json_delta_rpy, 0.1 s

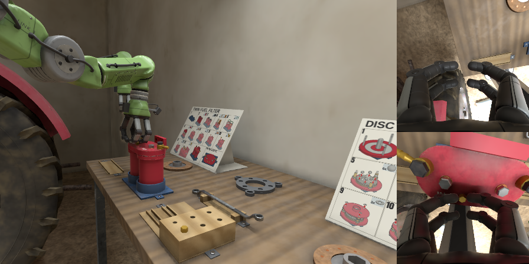R 442 47 953, -14 -3 -99, 18 -98 0, 13, tips 19 -15 130, 18 14 131, -18 14 130, -18 -15 130. L 529 458 1032, 0 0 -100, -24 -97 0, 15, tips 19 15 131, 18 -16 131, -18 -15 131, -18 16 131. Base. Camera 195 -734 1109, 54 83 -14, 84 -54 2

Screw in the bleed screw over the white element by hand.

{"right": {"position": {"x": 2.1, "y": -2.9, "z": 0.1}, "rotation": {"roll": 0.0, "pitch": 0.0, "yaw": 11.5}, "grip": 0.09, "thumb": {"thumb_x": 0.0, "thumb_y": 1.6, "thumb_z": 0.0}, "index": {"index_x": 0.0, "index_y": -1.9, "index_z": -0.4}, "middle": {"middle_x": 0.0, "middle_y": -1.5, "middle_z": 0.0}, "ring": {"ring_x": 0.0, "ring_y": 0.2, "ring_z": 1.1}}}
